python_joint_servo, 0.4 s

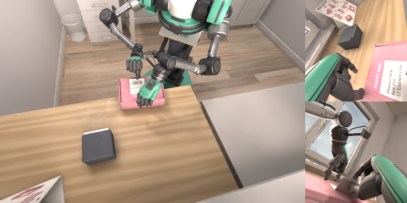R joints 63 51 -74 122 128 45 -68, 587 -31 867, 79 43 -43, 43 11 90, 5, tips 15 32 124, 15 61 126, 7 44 74, -10 40 66, -21 39 59. L joints 71 14 -37 86 27 -85 23, 679 57 838, 4 -1 -100, -97 24 -5, 26, tips 13 -19 124, 15 -76 126, 7 -44 74, -10 -40 66, -21 -39 60. Torso joints 123. Base. Camera 1024 229 1447, -50 -19 -84, -43 90 5
right.servo_j([1.103, 0.897, -1.298, 2.125, 2.232, 0.784, -1.190])
right.gripper.move(0.005)
right.move_thumb(0.015, 0.032, 0.124)
right.move_index(0.015, 0.061, 0.126)
right.move_middle(0.007, 0.044, 0.074)
right.move_ring(-0.010, 0.040, 0.066)
right.move_little(-0.021, 0.039, 0.059)
left.servo_j([1.241, 0.241, -0.638, 1.495, 0.477, -1.488, 0.399])
left.gripper.move(0.026)
left.move_thumb(0.013, -0.019, 0.124)
left.move_index(0.015, -0.076, 0.126)
left.move_middle(0.007, -0.044, 0.074)
left.move_ring(-0.010, -0.040, 0.066)
left.move_little(-0.021, -0.039, 0.060)
torso.move(0.123)
base.move(0.000, 0.000, 0.000)

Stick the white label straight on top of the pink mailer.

right.servo_j([1.103, 0.897, -1.298, 2.127, 2.232, 0.785, -1.191])
right.move_thumb(0.015, 0.033, 0.125)
left.servo_j([1.251, 0.268, -0.648, 1.565, 0.475, -1.511, 0.361])
left.gripper.move(0.049)
left.move_thumb(0.014, 0.001, 0.124)
left.move_index(0.015, -0.093, 0.126)
left.move_ring(-0.010, -0.040, 0.067)
